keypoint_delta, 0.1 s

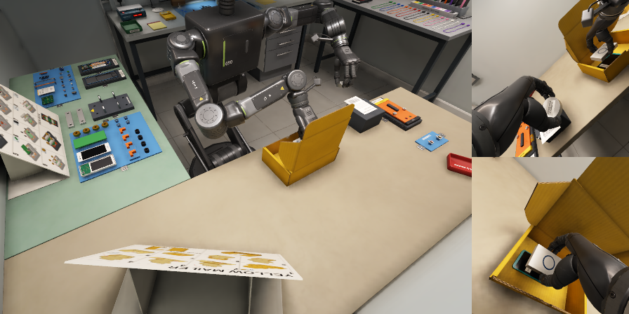R 259 640 687, 0 100 -1, 54 -1 -84, 50, tips 15 14 124, 23 79 125, 6 79 125, -10 42 56, -22 42 51. L 430 552 936, 8 95 -29, -26 30 92, 42, tips 16 -15 125, 24 -71 125, 6 -74 126, -10 -43 56, -22 -42 51. Base. Camera 1524, 0 73 69, 100 1 0

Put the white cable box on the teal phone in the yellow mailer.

R502530494507500491491501516t501513499i499493499m500493499r500500500l500500500 L500500500504495487496504514t500486498i499506499m500507498r500500500l500500500 B500500500
